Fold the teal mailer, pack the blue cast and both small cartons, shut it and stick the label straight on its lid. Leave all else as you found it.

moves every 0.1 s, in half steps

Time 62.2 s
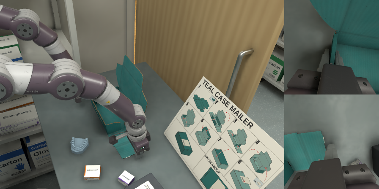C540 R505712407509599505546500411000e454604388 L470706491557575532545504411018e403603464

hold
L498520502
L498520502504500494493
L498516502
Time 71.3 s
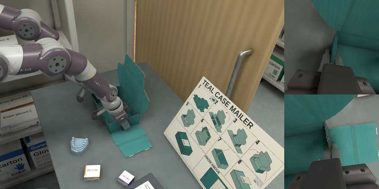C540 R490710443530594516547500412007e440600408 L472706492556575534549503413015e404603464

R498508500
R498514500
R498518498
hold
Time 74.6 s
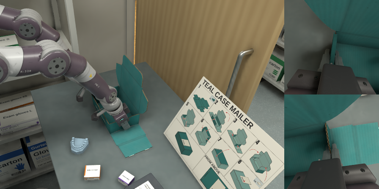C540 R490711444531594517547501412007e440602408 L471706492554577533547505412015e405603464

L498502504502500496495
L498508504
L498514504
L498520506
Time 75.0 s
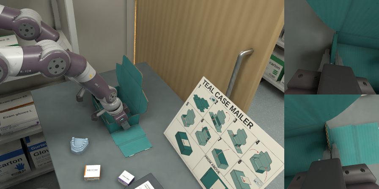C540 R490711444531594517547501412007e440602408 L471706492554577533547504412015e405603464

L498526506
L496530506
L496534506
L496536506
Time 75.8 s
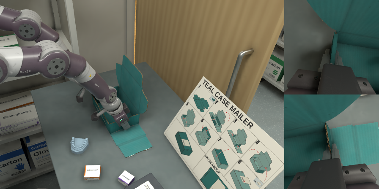C540 R490711444531594517547501412007e440602408 L471707492555577533547504412014e405604464

hold
R498524496 L496532508504500498490
R498520496496498502500 L496528508
R498514496 L496522508
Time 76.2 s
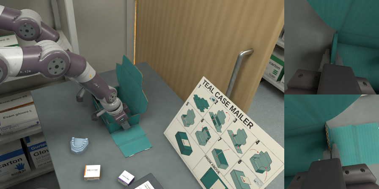C540 R490711444531594518548501412007e440602408 L471707492554578532547503412014e405604465

R498508498496500502510 L496516506
R496498498 L496514506
R498486498
R498454500 L496512506
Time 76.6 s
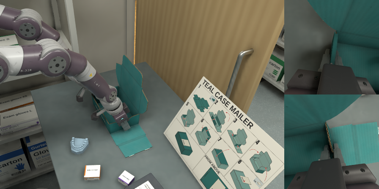C540 R490710444530594516548500412017e439600408 L471707492554578532547503412014e404603464

R500424502
R508418506500500500500
R522424510500500500483
R540458520
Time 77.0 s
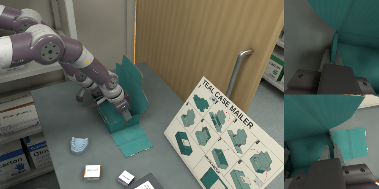C540 R492694445530594517548500412003e438588406 L471707492554578532548503412014e404603464

R550494529
R534514520
R512516508
R500514500
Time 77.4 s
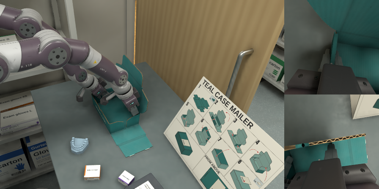C540 R500695449529594516548500412000e441594408 L471707492554578532548503412014e404603464

R496512498
R494510498
R492510498
hold
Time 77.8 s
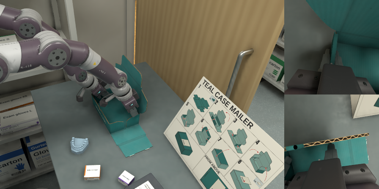C540 R499696448530594517548500412000e441595408 L471707492554578532548503412014e404603465

R496506498
R496490496 L498508506
R498472486498500502500 L496506504
R501472444492500512500 L488504498508502496500
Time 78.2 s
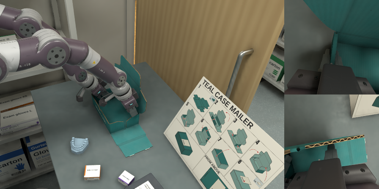C540 R499695448530594516548500412000e440592407 L471707492554578532547503412014e404603464

R503488400486502526500 L482506494
R506502378486502528500 L484512492506504500500
R510512376488502526500 L490516496
R519528384492500516500
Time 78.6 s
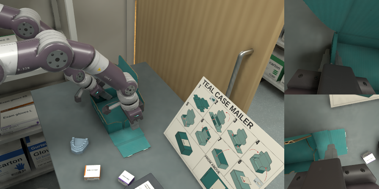C540 R500693424512599507547500412000e447589396 L469707491555577532547503412014e403603464

R525550398496500506500
R521578426
R513592456
R506562480498500500500
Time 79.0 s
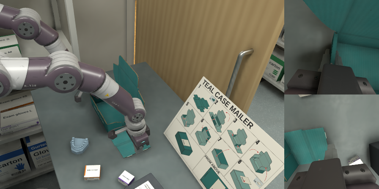C540 R505709407509599506547501412000e454601388 L469707491555578532547503412014e403603464

R500522494
hold
hold
hold
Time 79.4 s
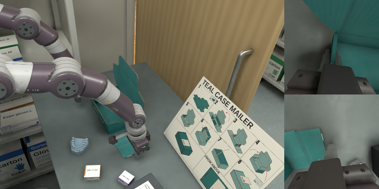C540 R505711406509599505547500412000e454603388 L469707491555577532547503412014e403603464

hold
hold
R496498498
hold
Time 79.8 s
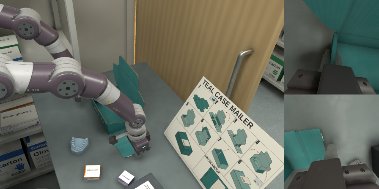C540 R505711406509599505547500412000e454603388 L469707491554578532547503412014e403603464

hold
hold
R506506508
R510512516
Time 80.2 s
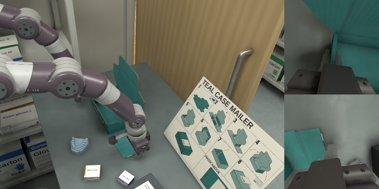C540 R505712407509599505547500412000e454604388 L469707491555578531547503412014e403603464

R502510522
R494504522500498498500
R490494518
R492480514
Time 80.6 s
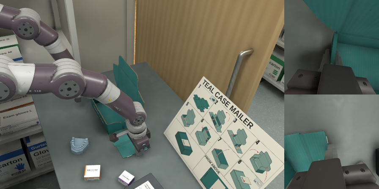C540 R505712410509599504548499412000e454605390 L469707491554578531546503411014e403603464

R494470510
R490466514
R488466518
R486466522
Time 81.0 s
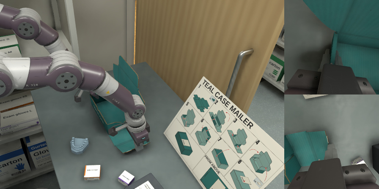C540 R505706412510599504548499412000e452599391 L469707491554578531547503412014e403603464

R484470524
R482474530
R480482534
R478490536
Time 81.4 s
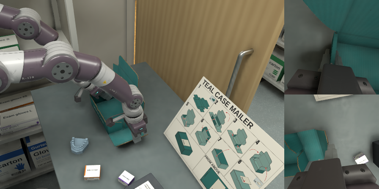C540 R502699417510599504548499412000e450594394 L469707491554578531547503412014e403603464

R480500540506502502500
R483506542508502504500
R488512536510500506500
R492518530510500504514
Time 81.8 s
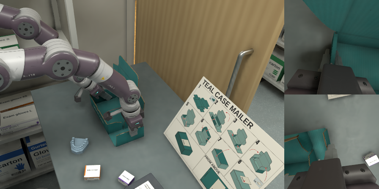C540 R499700425508599507547503412000e449595397 L469707491554578531547503412014e403603464

R494526524510500504500
R498530518510500504518
R502532510508500504500
R504530508508500504515
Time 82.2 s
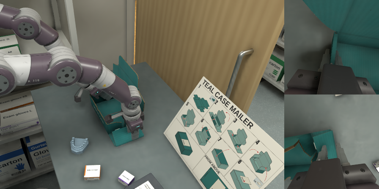C540 R498707429504599515547511412030e451602398 L469707491554578532547503412014e403603464

R502528508506500502500
R500520508504500500500
R500510506
hold
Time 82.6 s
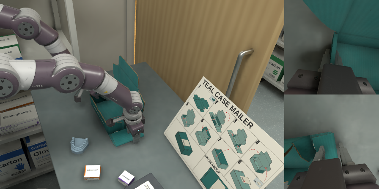C540 R498711431502598518547515413044e452607397 L469707491554578532547503412014e403603464

hold
hold
R498506504
R496508508
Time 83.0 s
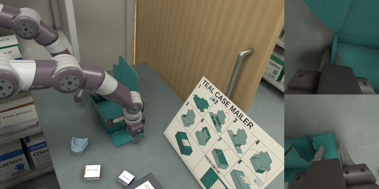C540 R498711431502598518547515413044e452607398 L469707491554578531547503412014e403603464

R494506514
R490504518502500500500
R492494514516500502500
R494484508530502504500
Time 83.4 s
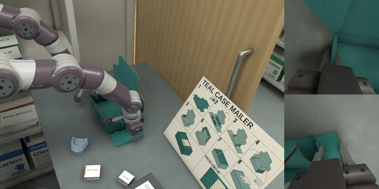C540 R497711433502598519547516413046e451607397 L469707491554578532547503412014e403603464

R494476504536504506500
R494470504538504506500 L496512498508502496500
R494468506538504508500
R494466508538504510500
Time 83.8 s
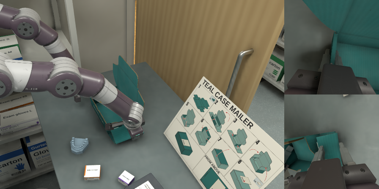C540 R497705433499589547543542420046e452604389 L469707491555578531546503412014e403603464

R492464512536504510500
R490462516532502510500
R488464520518502504500
R484468526504502500500
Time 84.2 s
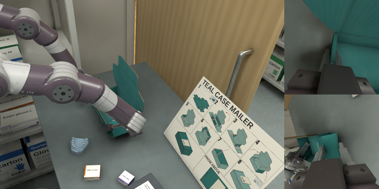C540 R496698436496577564538560430045e452603384 L469707491555578531546503411014e403603464

R482474530496500498500
R482484530494500496500
R482492532490502492500
R480498532486502490500
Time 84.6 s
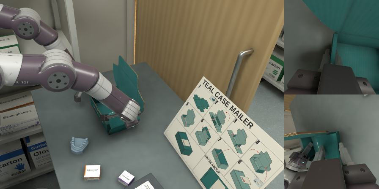C540 R493694442499580560540555427044e448597389 L469707491554578531546503411014e403603464

R480506530480502486500
R484516526476502484500
R488522516472502484500
R494528506470502482500
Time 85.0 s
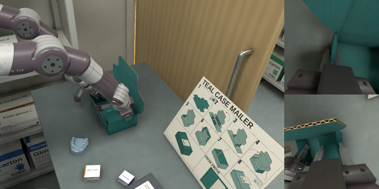C540 R490694447511588546544537418043e443591397 L469707491554578531546503412014e404603464

R498532504470500484500
R500536504472500486500
R502540506474502488500
R504544506478502486494
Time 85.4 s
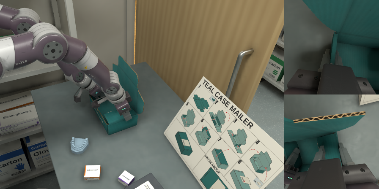C540 R490695447523594526547513413044e442587406 L469707491554578532547503412014e404603464

R508552502496502480500
R512558498516500476488
R508504502500500500500 L506504502500500500500
R508490514496500506512
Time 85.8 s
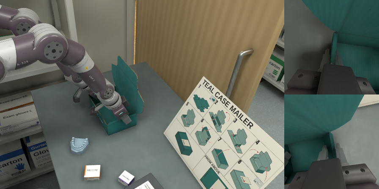C540 R492698446532592523547506412026e441588408 L468707491554578531548503412014e403603464

hold
L494504500
hold
hold
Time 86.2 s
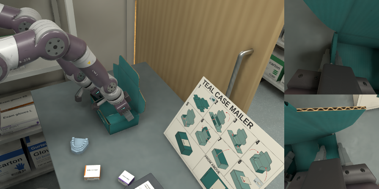C540 R492696447533591524548506412039e440586407 L469707492554578531548502412013e404602464

R498500500500500500504
R496498506500500502500 L496508500
R492498512500498504500 L496514500
R490500516 L496518500
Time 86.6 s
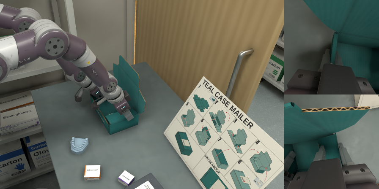C540 R492696448532592524548507412043e440586408 L469707492553579531548502412013e404602464

R490504514 L498520500
R492510510 L496522500
R494516508502500502500
R494522508
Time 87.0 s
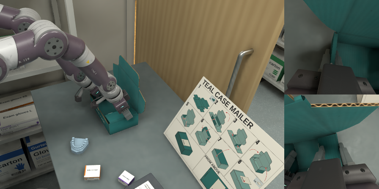C540 R491696449532592524548506413045e440588409 L469707492554579531548502412013e404603465

R494524508
R494518508
hold
hold
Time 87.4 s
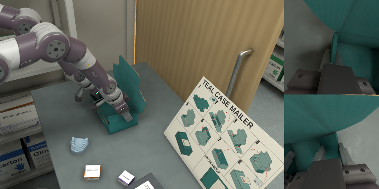C540 R491699449531592525549507413044e441589409 L469707492553579531548502412013e404603465

hold
hold
R496512506502500498496 L498522500504500500500
R496520502506502494500
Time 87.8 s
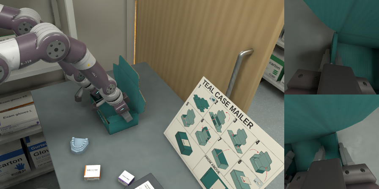C540 R491699449532591525549507413044e441590409 L469707492553579531548502412013e404603465

R498520500510502492500
R498520500510502490489
R502516498512502486500
R500518500512502486490
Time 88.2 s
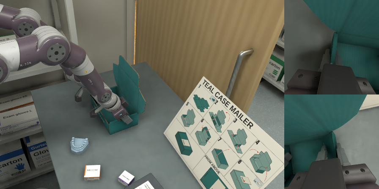C540 R492702448541586531548509413031e441592408 L469707492553579531548502412013e404603465

R500516498508502484492
R500518498504500484493
R502516496498500482500
R502516494492502482490
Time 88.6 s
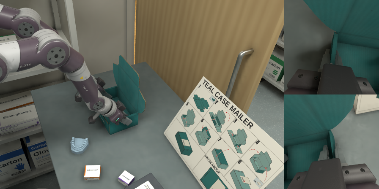C540 R492703446552578534549505413022e440594409 L469707492553579531548502412013e404603465

R504518496488502488500
R506520498488502492500
hold
hold
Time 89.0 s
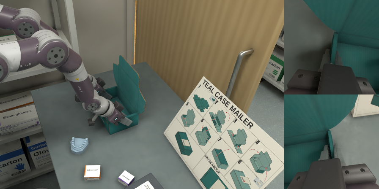C540 R493704445558576529549496413018e439596411 L469707492553579531548502412013e404603465

R502516502498500500495
hold
R502514502
hold
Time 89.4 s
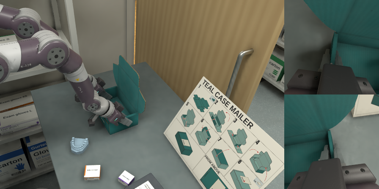C540 R493704445558576529549496413017e439596411 L469707492553579531548502412013e404603465

hold
hold
hold
hold
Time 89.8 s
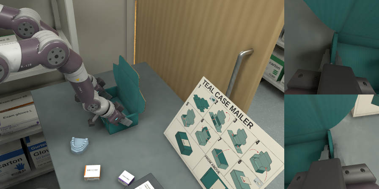C540 R493704445558576529549496413016e439596411 L469707492553579531548502413013e404603465

hold
hold
hold
hold
